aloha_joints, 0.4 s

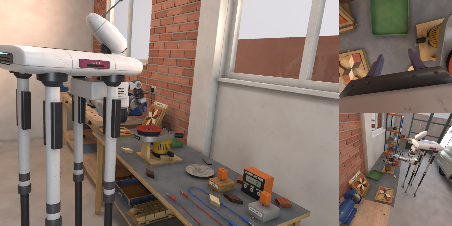R joints -87 97 80 94 80 80 6, 726 314 267, 33 -9 -94, -26 -97 0, 66. Torso joints 683. Base. Camera -553 -1095 646, 73 66 -19, 68 -73 9
[-1.512, 1.685, 1.391, 1.644, 1.401, 1.389, 0.106, 0.60, 0.683, 0.000, 0.000, 0.000]

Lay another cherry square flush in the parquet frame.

[-1.512, 1.685, 1.390, 1.644, 1.400, 1.389, 0.106, 0.60, 0.683, -0.020, -0.080, 0.002]
